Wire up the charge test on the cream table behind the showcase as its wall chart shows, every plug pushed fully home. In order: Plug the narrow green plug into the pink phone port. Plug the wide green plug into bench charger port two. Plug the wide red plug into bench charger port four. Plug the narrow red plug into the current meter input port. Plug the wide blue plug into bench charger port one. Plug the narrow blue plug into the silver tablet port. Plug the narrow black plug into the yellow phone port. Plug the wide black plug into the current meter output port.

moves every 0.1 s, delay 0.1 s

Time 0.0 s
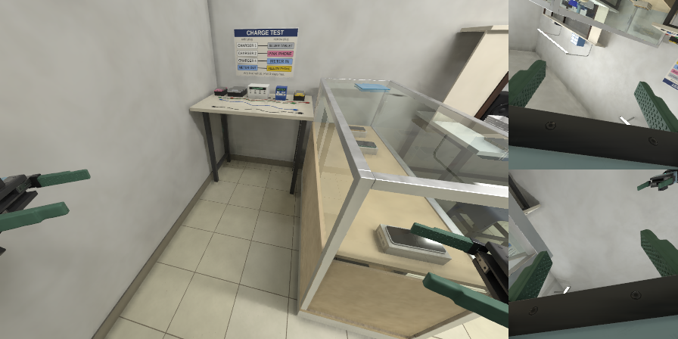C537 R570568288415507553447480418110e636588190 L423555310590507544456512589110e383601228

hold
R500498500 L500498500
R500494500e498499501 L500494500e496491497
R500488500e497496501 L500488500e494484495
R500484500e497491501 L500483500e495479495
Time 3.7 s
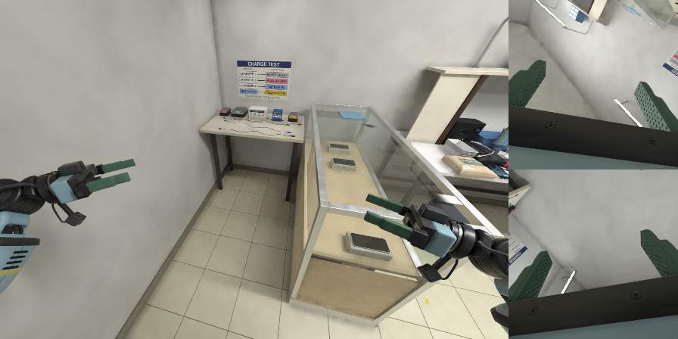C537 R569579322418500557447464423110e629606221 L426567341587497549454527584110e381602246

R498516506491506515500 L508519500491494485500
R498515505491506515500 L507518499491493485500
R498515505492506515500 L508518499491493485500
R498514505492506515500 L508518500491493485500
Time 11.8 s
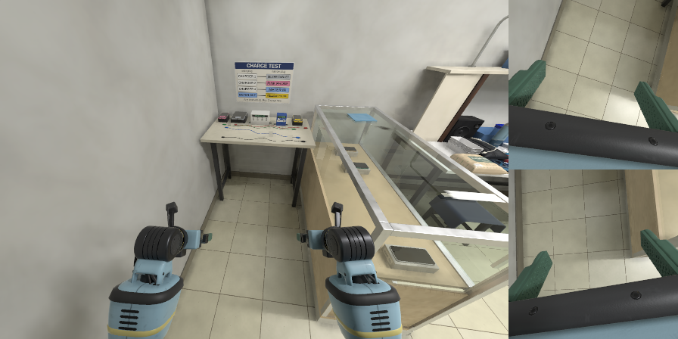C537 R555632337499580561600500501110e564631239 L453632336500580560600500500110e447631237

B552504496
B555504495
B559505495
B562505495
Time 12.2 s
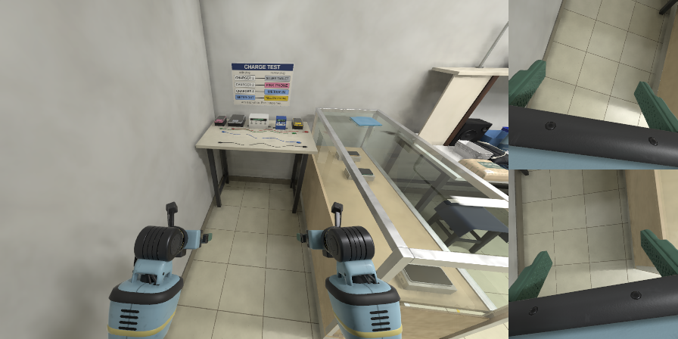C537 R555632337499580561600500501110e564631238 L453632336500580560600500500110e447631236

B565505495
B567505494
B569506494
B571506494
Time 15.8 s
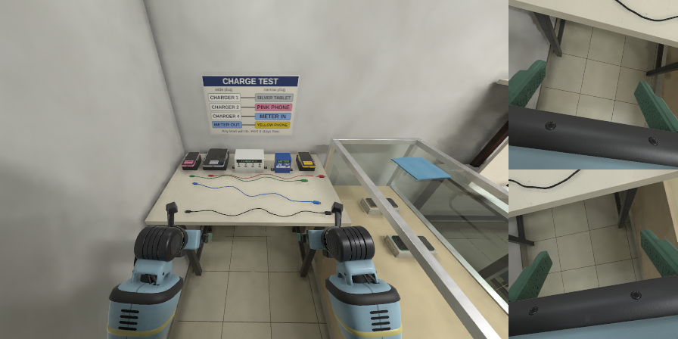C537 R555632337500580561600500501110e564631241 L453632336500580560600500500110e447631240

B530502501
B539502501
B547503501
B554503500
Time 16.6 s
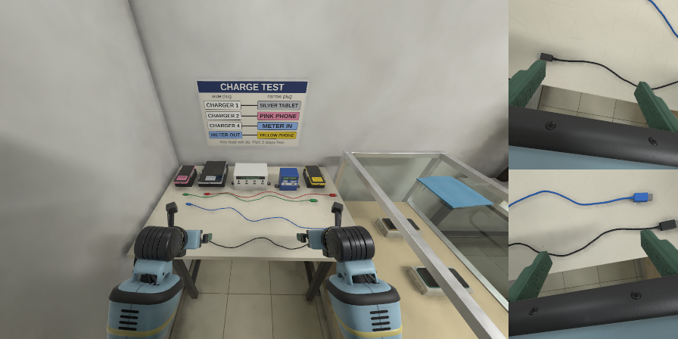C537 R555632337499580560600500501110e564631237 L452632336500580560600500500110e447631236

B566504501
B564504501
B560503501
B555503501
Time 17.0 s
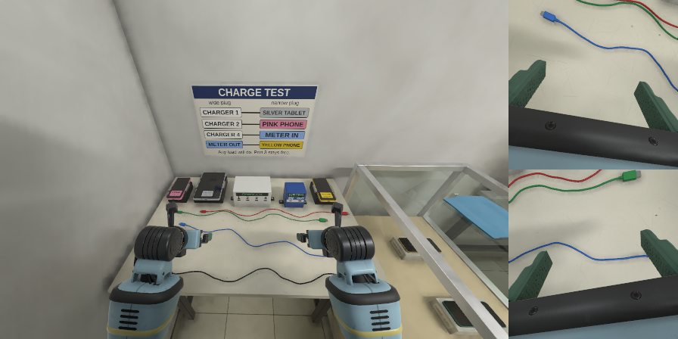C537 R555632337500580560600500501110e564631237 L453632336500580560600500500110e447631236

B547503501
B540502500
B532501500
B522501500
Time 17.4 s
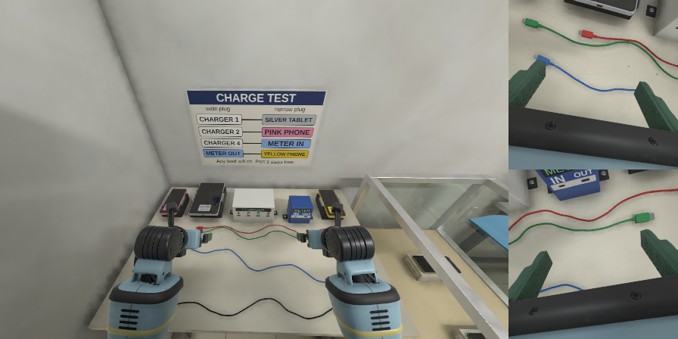C537 R555632337500580560600500501110e564631239 L453632336500580560600500500110e447631237

B512501501
hold
hold
hold
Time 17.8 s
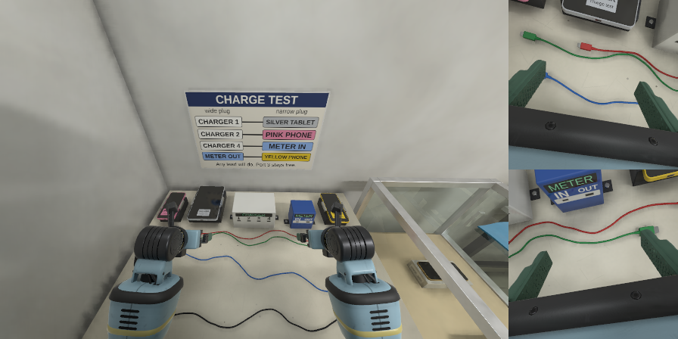C537 R555632337500580560600500501110e564631241 L453632336500580560600500500110e447631240

hold
hold
hold
hold
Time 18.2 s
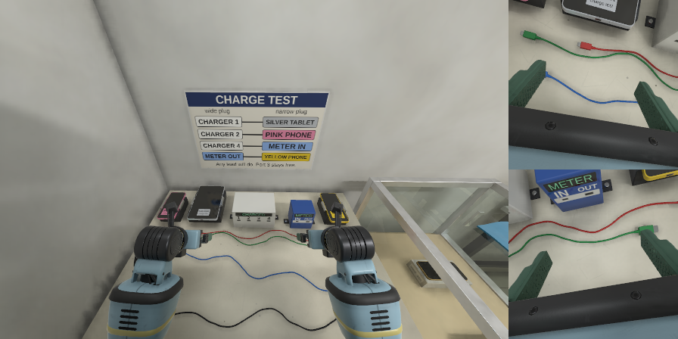C537 R555632337499580561600500501110e564631241 L453632336500580560600500500110e447631239

R502501500500503500460 L498501501500497500460
R504502502500506500460 L495502503500494500460
R507503503500511500460 L491503505499490499460
R510504504501516500460 L488504506499486499460
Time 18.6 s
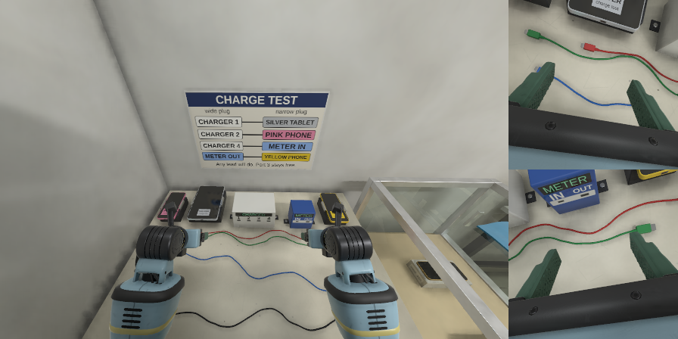C537 R556632338503580560600500495078e563631241 L451633337496580560600500507083e447631240

R511505505501518499463e494499503 L486505507499484499460
R512506505500519499500e497499506 L485505507499483500473e502498509
R513506504500519500500e498498508 L485505508499482500500e496498511
R512506504500519500500e501498508 L485505508499482499500e499497512
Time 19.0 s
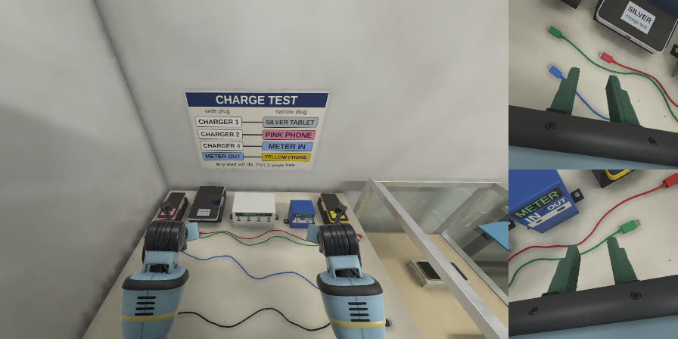C537 R561635340520579557595500468034e560631242 L445635340483581556595499531034e450630243

R512505504501519499500e498498509 L486505507499482499500e505497512
R513505503501519499500e498498510 L486505506499483499500e502497513
R512506503500519500500e497497511 L486506506499483499500e502496513
R512505504500519500500e499496514 L485505507499482499500
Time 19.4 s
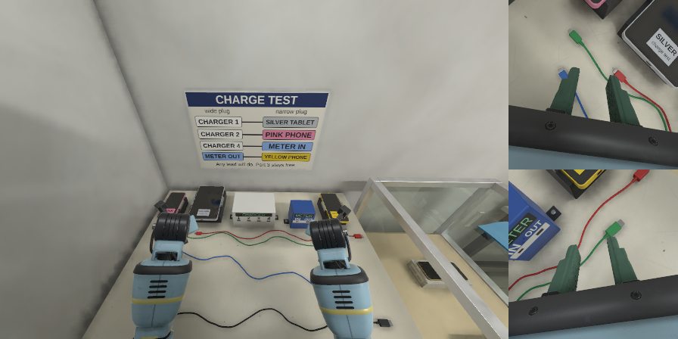C537 R567637341536579550581500442034e559630246 L438637343470582548583498555034e450629248

R511507503500519500500e497496513 L486507508499482499500
R512508502500519499500e493496511 L486509509499483500500
R511509502501519499500e491495512 L486509510499483500500e499493518
R511510503501519500500 L486510510499483499500e497492519
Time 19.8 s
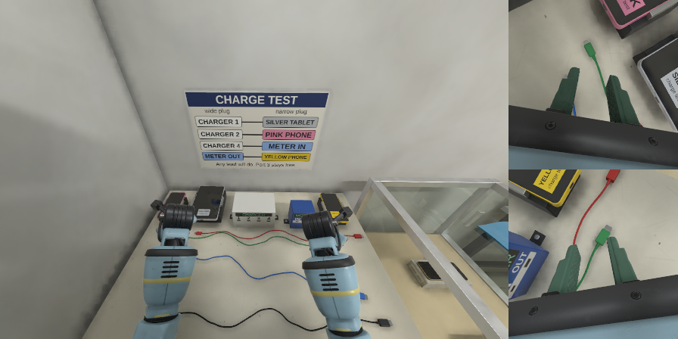C537 R572640343549579537561500421034e557628252 L432641347459584537565498576034e453626255

R510511503500519500500 L486511511499483499500
R510510502500519500500 L488511511499483499500
R510511501500518500500 L488511511499483499500
R509510502501516499500 L488510510499484499500
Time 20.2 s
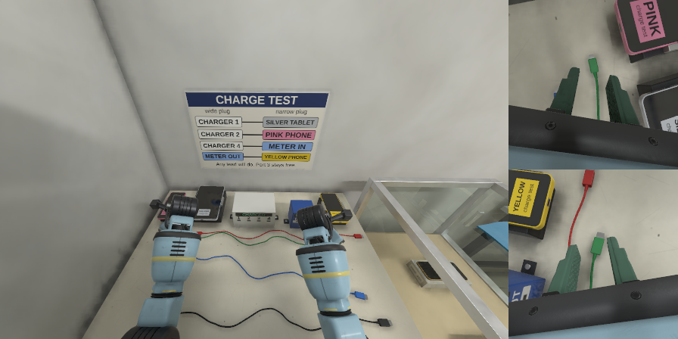C537 R576645344558579522536500407034e553625258 L426646352453585523543499590034e453622264

R507507502501512499500 L491507507499489500500
R504504501500508500500 L495504504500493500500
R502502500 L498502502
R500500500500501500500
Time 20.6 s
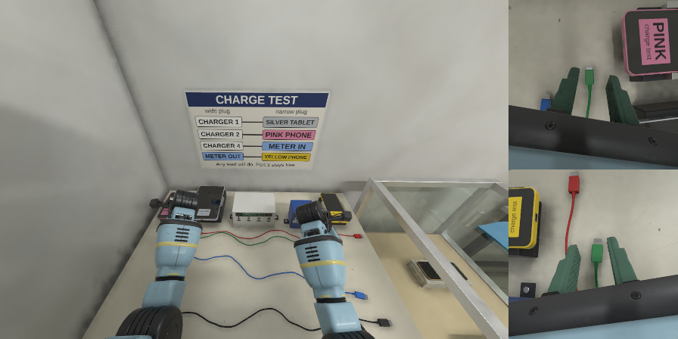C537 R579648345561578512520500402034e552622263 L422648355450585515528499596034e453618271

L500500500
R500500500
R500501500 L500500500500499500500
R500503500500504500500e502499503 L500502500500496500500
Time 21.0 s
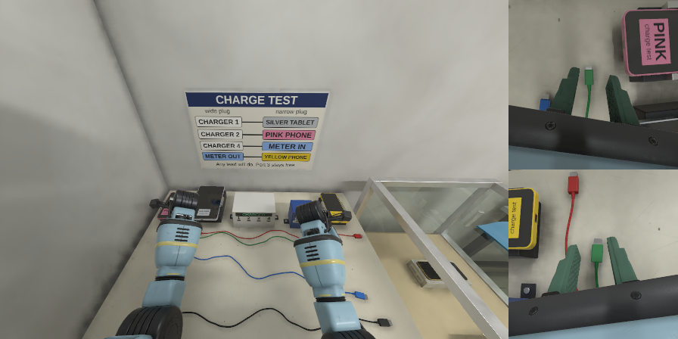C537 R579648345561578512519500402034e552622263 L422649355450585515528499596034e453618271

R499505499500508500500e503497508 L500505499500493500500
R498508499500512500500e500494511 L500509499499489500500
R497511500500515500500e500492514 L501511499499486500500
R498512500500513500500e500493512 L501512499500489500500
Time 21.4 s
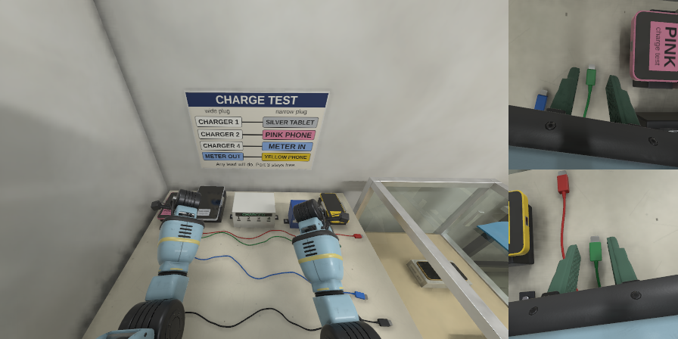C537 R578651345562578504505500400034e552621266 L422651354449586508515500599034e454617274

R499511499500508500500 L500511499500494500500
R499508499 L500508500500497500500
R500506500 L500505500
R500504500 L500503500
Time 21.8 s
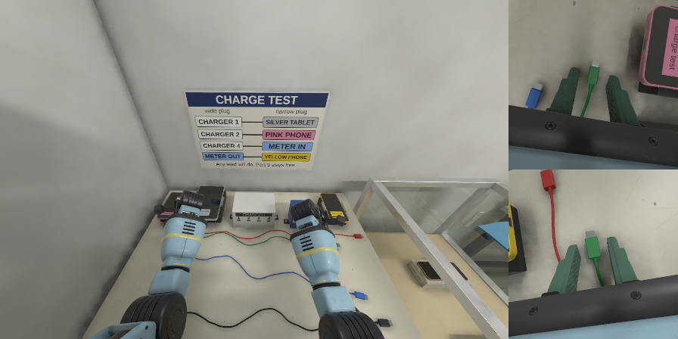C537 R578655344562578497495500400034e552619270 L422656354448586503506500600034e455615276

hold
hold
R500502500500500500466 L500502499500500500466
hold
hold
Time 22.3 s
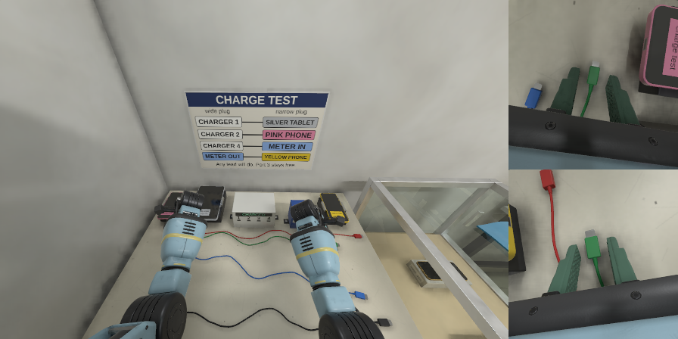C537 R578656345563578498495501400028e552619270 L422656354448585504506499600028e455615276

L499502498
hold
R500502499499500501500
R500500499 L499500499
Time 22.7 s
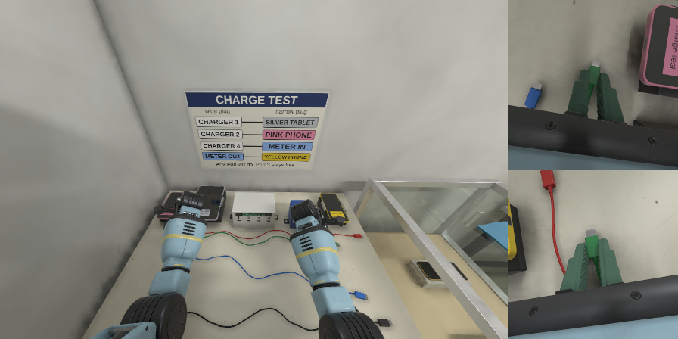C537 R578656345563578498495501400015e552619270 L422656354448585504506499600011e455615276

R500495499 L499496499
R498488500500498500500 L499489499500502500500
R493481502500495500500 L500481499500504500500
R487479502500491500500 L501481496500508500500
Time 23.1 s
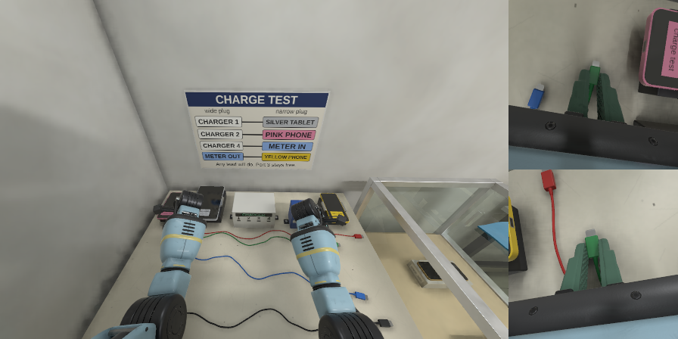C537 R577653344562578498496500400015e552619269 L422653353448585504507500600011e455615275

R481481503500487499500e500503493 L501484494500512500500
R476483503500484499500e502505492 L501486493500515500500
R474485503500482500500e503505492 L501485492500517500500
R473489502500482500500e501505491 L501488492500517500500
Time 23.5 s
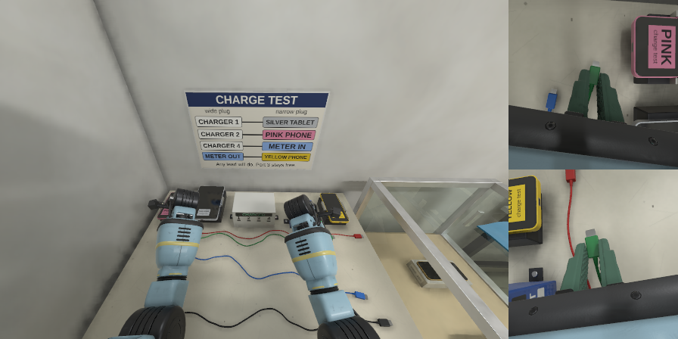C537 R569644345562578510515501401015e551620267 L423646352450586513524499597011e455619270

R473492501500482500500e502505491 L501489493500517500500
R473496501499482500500e504506491 L502493494499517500500
R474498500500482500500e503505491 L502496496500517500500
R473499500500482501500 L502498497500517500500
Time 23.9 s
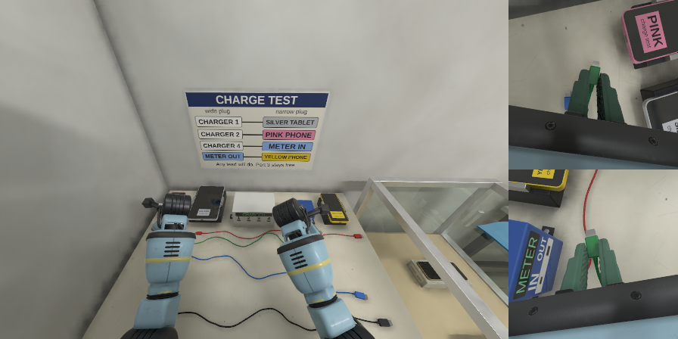C537 R557640346557578526542500409015e552622263 L424641348455585526549499587011e452623263

R472498500500482501500 L502497497500516500500
R472500499500482500500e503505492 L502499497500516500500
R472499499500482500500e507504495 L502499497500517499500
R472499499500482500500e506503495 L502499497500518499500
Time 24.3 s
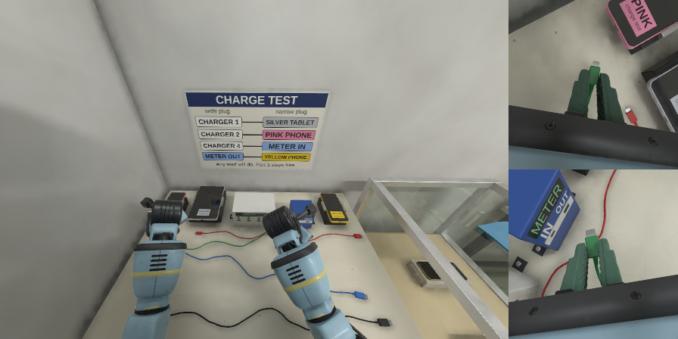C537 R545640345547578541565501424015e553625259 L425640347463585537569499572011e448626257

R472499500500482500500 L502498498500517500500
R472500502500482500500 L503500500500517500500
R471500505500481501500 L503500503500517500500
R471501506500482501500 L503500506500517500500
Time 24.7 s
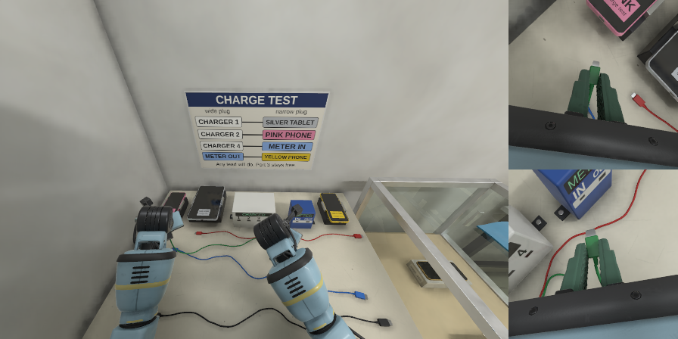C537 R532639345535577553583501445015e554626257 L426639346474585545586499551011e442628253

R472501507500482500500 L503501507500517499500
R471501506500482500500 L503501506500517499500
R472501506500482501500 L503500506501517500500
R472501506500482501500 L503500506501517500500
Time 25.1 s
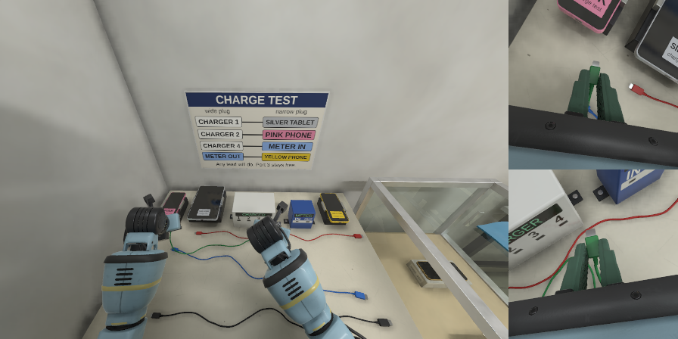C537 R519639348519577560595501470015e554625258 L427639349487585550596499527011e436628253

R474501505500483500500e504497508 L503501505500516499500
R477500504500486500500 L503501505500513499500
R484501503500490501500 L501500504500509500500
R491501502500494501500 L501500502500505500500
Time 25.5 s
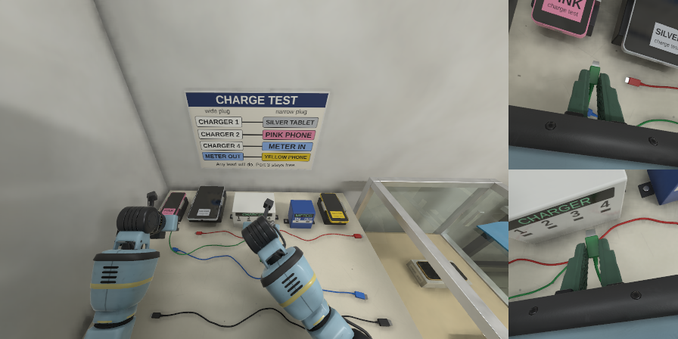C537 R508639350503577563600501494015e555624261 L429640351499585553600499504011e431627253

R497500501
hold
hold
R494501502 L494501501
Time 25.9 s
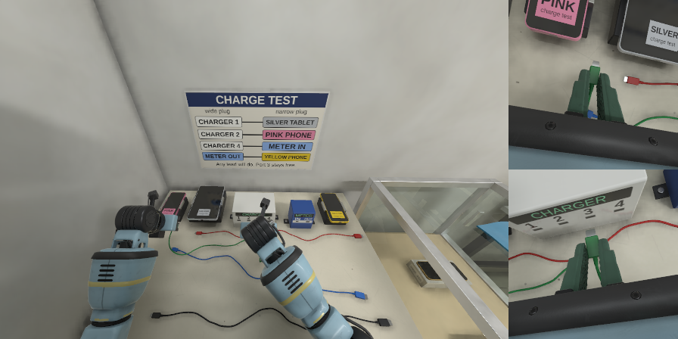C537 R505640350499577564600501500015e555624262 L429640352502585553600499499011e429627254

R488503504 L488502502
R483505505 L482504504
R482507505500499500500 L480505505500501500500
R486507505e494496507 L479506506
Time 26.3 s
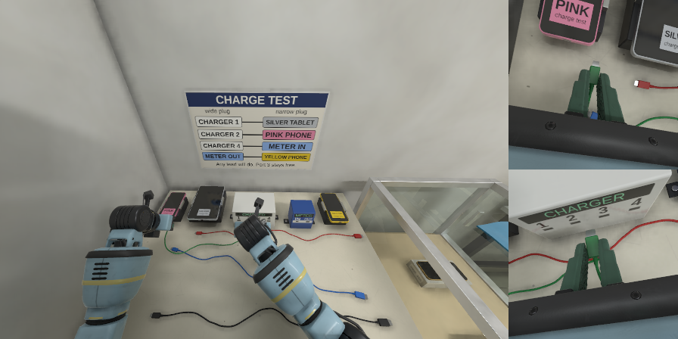C537 R500641352499577563600501500015e552622263 L423641353502585553600499499011e427626254

R490506506e499496509 L479507506
R495505506e502496509 L483507505
R498502506e504496508 L488505504
R499501505e503496507 L494504503
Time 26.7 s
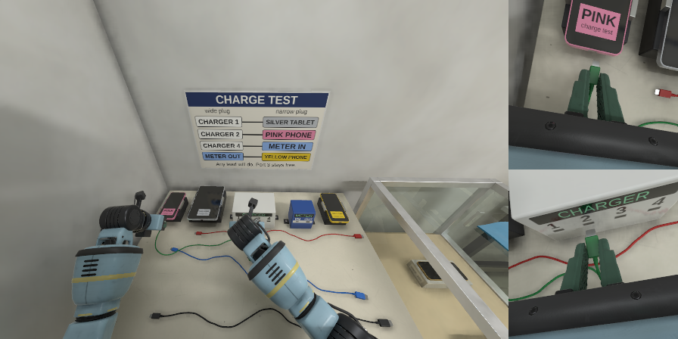C537 R496643354499577564600501501015e550620266 L415643355502585553600499498011e423625255

R500501505 L498503504
R501500506 L499501505
R500500507 L500501506
R500500508 L500500506
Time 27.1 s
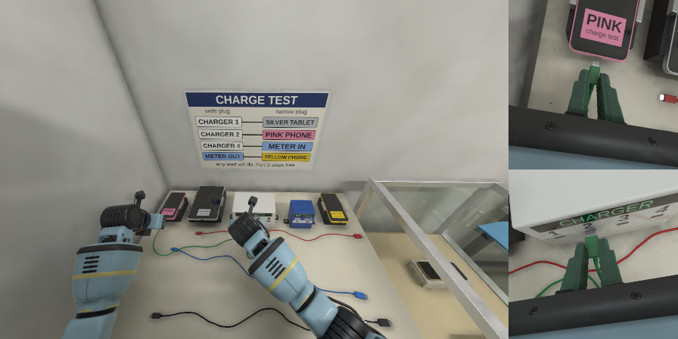C537 R496644357499577563600501501015e551619269 L414645357502585553600499498011e422624256

R500500510 L501500506
R500500511501500500500 L500500508
R500500512 L500500509
L500500510
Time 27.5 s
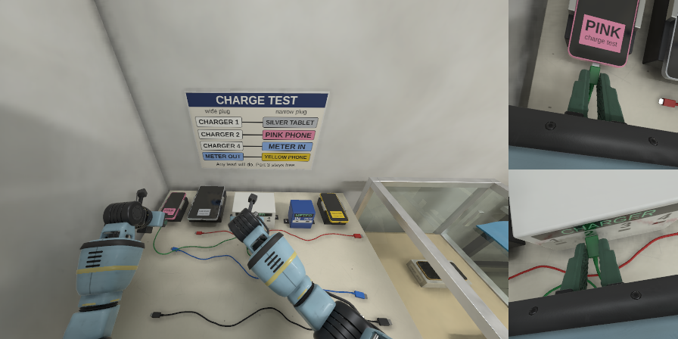C537 R495644359499578563600501500015e550618272 L414645360502585552600499498011e422623259

R500500507 L500500511
R500500503 L500501510
R500500498 L500501507
L500501502
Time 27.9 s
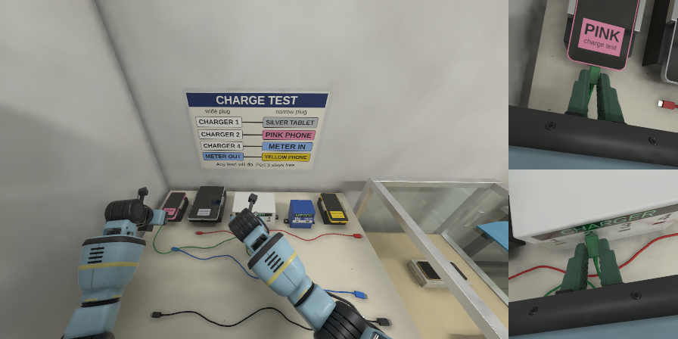C537 R496644359499577563600501501015e550618271 L414645361502586551600499498011e422622261

R500500498 L499500498
R500500498 L500500498
L500500498
hold
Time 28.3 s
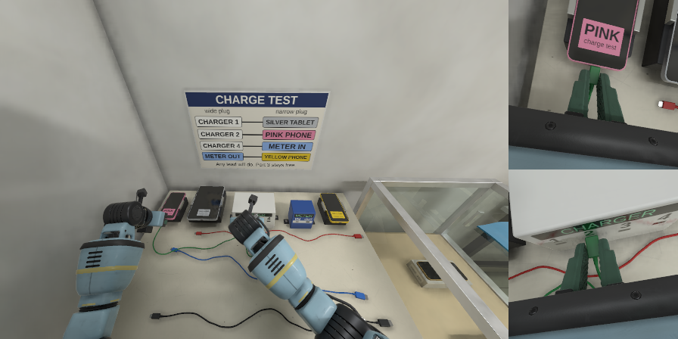C537 R496644358498577564600501501015e550618270 L414645359502585553600499498011e422623258

hold
R500500498500500500515 L500500498499500500517
R500500498500500500513
hold
hold
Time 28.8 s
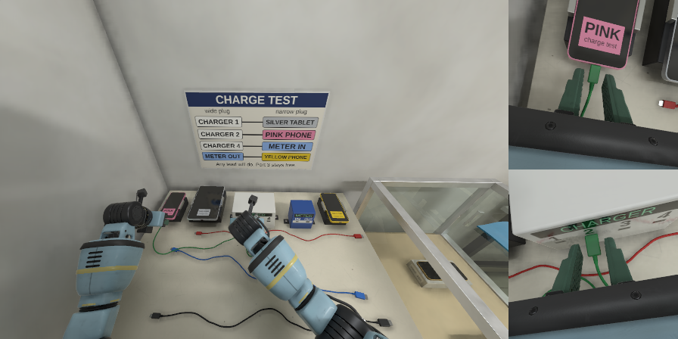C537 R496644358498577564600501501028e550619270 L414645359502585552600499498028e422623258

R500498499 L500499499
R501494496 L500495496
R507491493500502500500 L501491492500498500500
R518489490499506500500 L504488490500495500500
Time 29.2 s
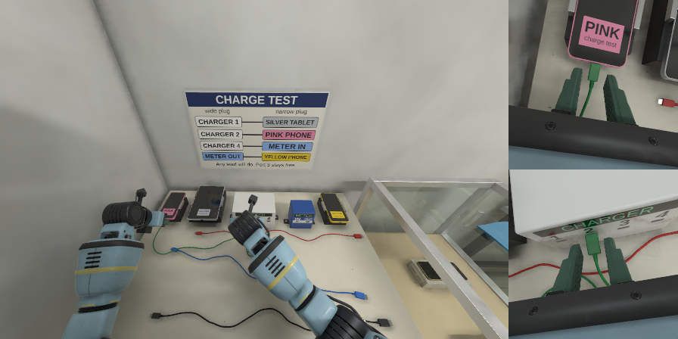C537 R496642357498577564600501501028e551619269 L414644358502585552600499498028e422623258

R532490489499510500500 L509490490500491500492
R546495491499514501500 L513494491500487500500
R554499492498516501500 L515498491500484500500
R557499493498517501500e523507491 L516499492500482500500
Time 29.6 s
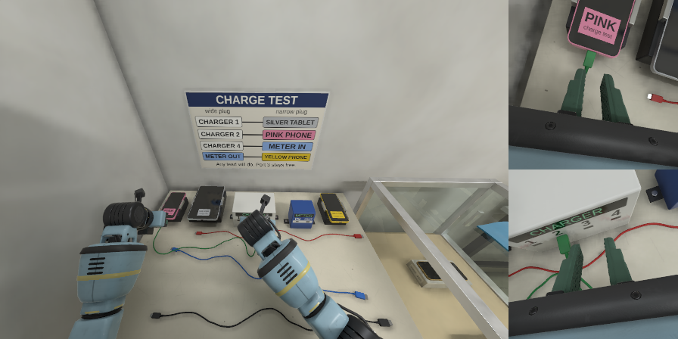C537 R509639353506578563599502487028e556622265 L417640354495585552599499511020e426625256

R557500493499517501500 L516500492499482500500
R557500493499517500500 L516500492500483501500
R557500492498517500500 L516500492500483501500
R557500492498517501500 L516499492500483500500
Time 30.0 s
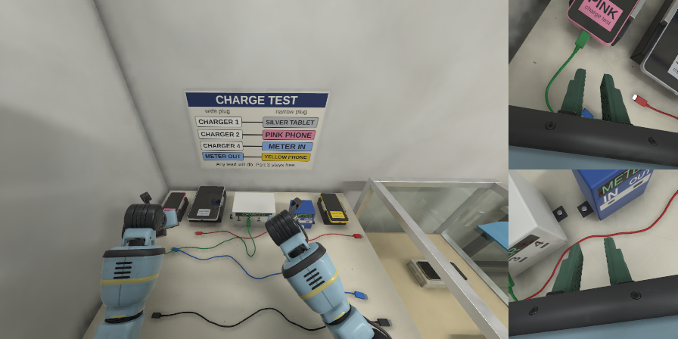C537 R534639350521579557593503462028e565625261 L424640351481585549593499537020e437627255

R556500492498517501500 L516499492500483500500
R556500492498517501500e519501496 L516500491499482500500
R556499492499517501500e519500497 L517501494499482500500
R555500492499517500500e517500497 L516503499500483501500
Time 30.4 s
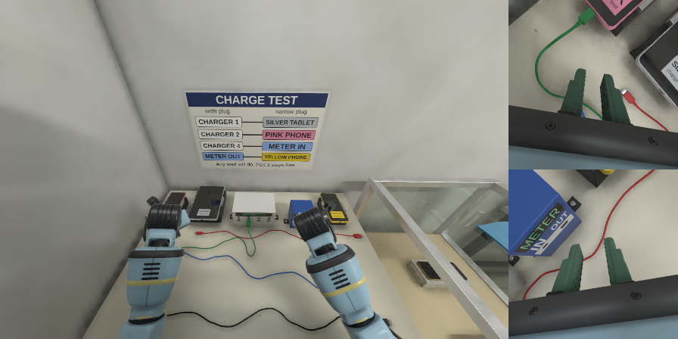C537 R560639347532582547580503440028e573626258 L431639347469586542579499561020e448627255

R555501493498517500500e516499499 L517507503500483501500
R553502495498517501500e514497502 L517510508499483500500e516491515
R549505501499518501500e510495508 L518510513500483500500e509489520
R541511509498518501500e505493515 L517511514500483500500e508488521
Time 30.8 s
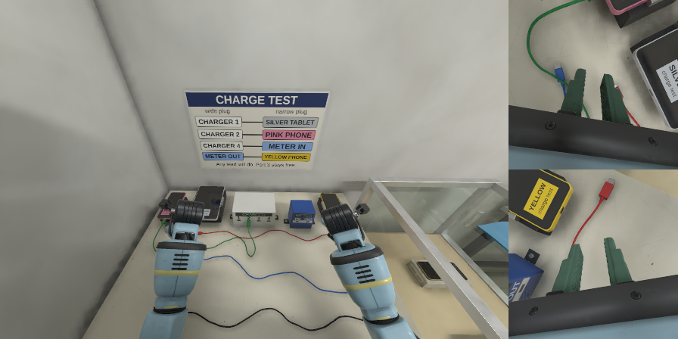C537 R584640345542583536561503421028e580626257 L438642348459586532561499580020e456624260

R535515515498518501500 L517512512500483500500e509487522
R531516519499518501500 L517510512500484500500e507485522
R525515517499515500500 L514508510500487500500e505486520
R516510512499510500500 L509506507500491500500e504490514
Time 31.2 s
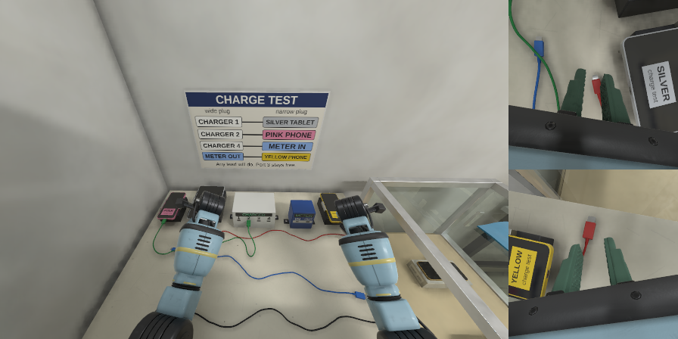C537 R600646351548585520537501407028e581622266 L446647354452586520538500592020e459618269

R508506506500505500500 L506504503500495500500
R503501503
hold
R500500500500500500500
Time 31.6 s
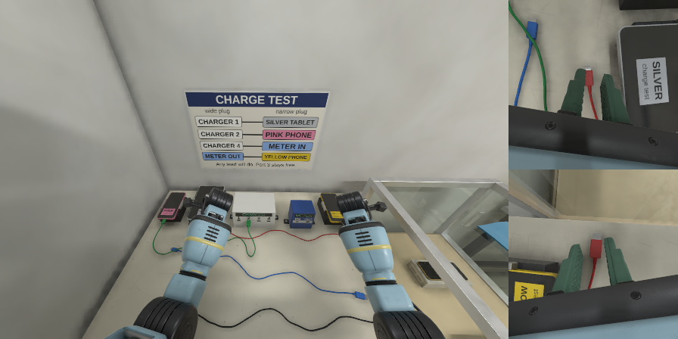C537 R605649354550585515528500404028e581619271 L449649356450585515529500596020e461615273

hold
R500502500500502500500 L500502500500498500505
R500504500500504500500 L500504500500496500500
R500508500500506500500 L500508500500493499500
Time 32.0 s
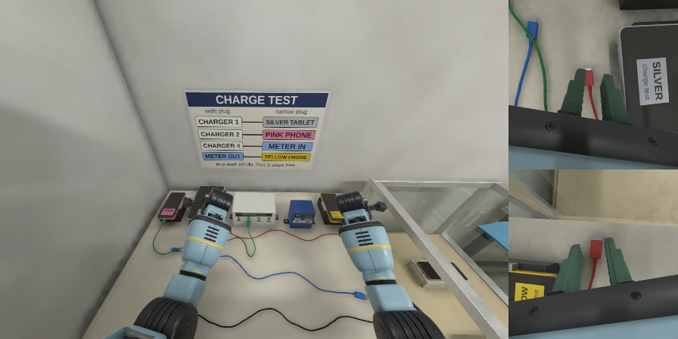C537 R605650354550585514527500404028e581619271 L449649356450586515528500596023e461615273

R500512500500509500500 L500511499500491499500e496496507
R500512500500508500500 L500512498500492500500e493497506
R500510500500504500500 L499510499500495500500
R500508499 L500508500
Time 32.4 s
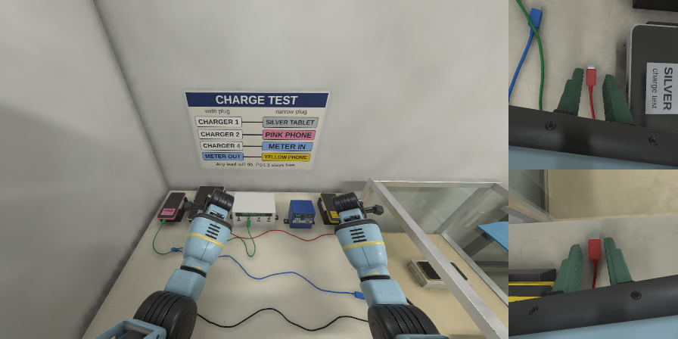C537 R605654354552585509516500401028e579618273 L449653355449586509517500599025e460614276

R500506499 L500506500
R500504500 L500504500
hold
hold
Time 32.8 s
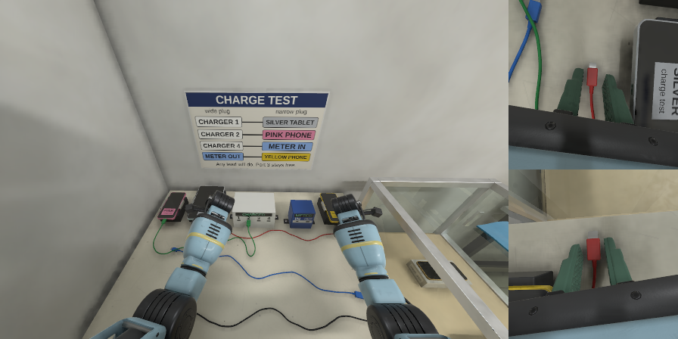C537 R605656355552585508515501401027e578618274 L449656356450586508515500599025e460613276

R500503500500500500472 L500502500500500500475
hold
hold
hold
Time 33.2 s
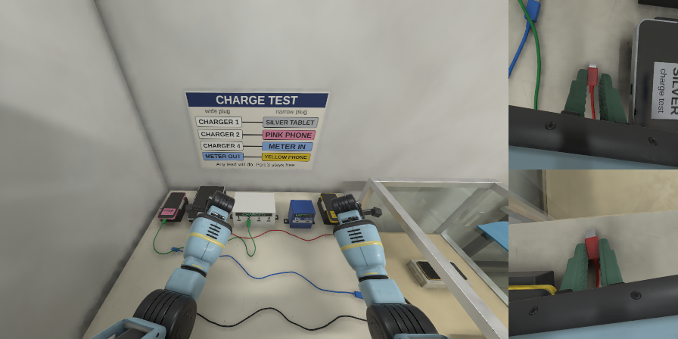C537 R605656355552585509515501401015e578618273 L449656356450586509516499599012e460613276

R500500500 L500499499
R499496500 L500496499
R496488498499498501500 L500489499500501500500
R490479495500495500500 L501481498500503500500
